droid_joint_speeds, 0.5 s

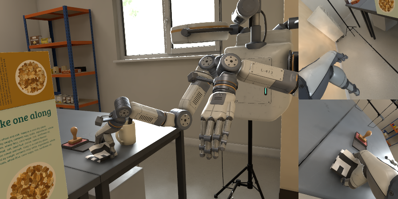R joints 36 14 24 76 -38 -98 57, 443 -482 757, -2 1 -100, -10 -99 0, 48, tips 15 16 124, 21 80 126, 4 77 126, -12 73 121, -28 76 110. L joints 77 13 -68 87 41 -93 63, 531 -16 890, 0 0 -100, -100 0 0, 96, tips 15 12 123, 21 -106 124, 4 -106 125, -13 -107 122, -28 -104 102. Torso joints 462. Camera 1153 202 1136, -82 -54 -17, -54 84 -7

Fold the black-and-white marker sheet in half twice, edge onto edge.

[-0.04, -0.05, 0.01, 0.11, 0.06, -0.05, -0.08, 0.20, 0.000, -0.023, 0.000, 0.000, 0.026, -0.002, 0.000, 0.031, 0.000, 0.000, 0.032, 0.000, 0.001, 0.030, -0.007, 0.00, 0.00, 0.00, 0.00, 0.00, 0.00, 0.00, 0.00, 0.000, 0.000, 0.000, 0.000, 0.000, 0.000, 0.000, 0.000, 0.000, 0.000, 0.000, 0.000, 0.000, 0.000, 0.000, 0.000]
